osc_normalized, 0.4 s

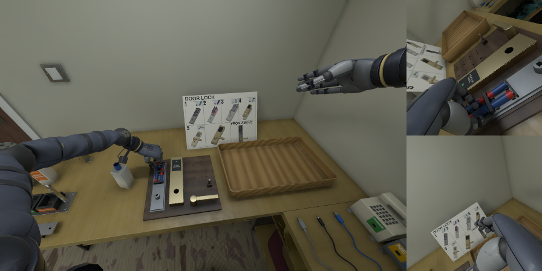R 583 -125 1298, 13 84 -52, 95 -26 -19, 96, tips 15 -12 123, 21 106 124, 4 106 125, -13 107 122, -28 104 102. L 531 364 848, 2 1 -100, -40 91 0, 7, tips 15 -31 124, 16 -60 126, 7 -45 63, -10 -42 56, -22 -42 51. Camera 131 22 1472, 72 19 -67, 26 -97 0

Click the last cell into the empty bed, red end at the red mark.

[0.000, 0.000, 0.000, 0.000, 0.000, 0.000, -1.00, 0.000, 0.000, 0.000, 0.000, 0.000, 0.000, 0.000, 0.000, 0.000, 0.000, 0.000, 0.000, 0.000, 0.000, 0.000, 0.010, 0.011, 0.033, 0.000, 0.000, 0.000, 1.00, -0.001, -0.045, 0.001, 0.003, 0.049, 0.002, -0.006, 0.007, 0.068, 0.001, 0.009, 0.060, 0.003, 0.016, 0.047]
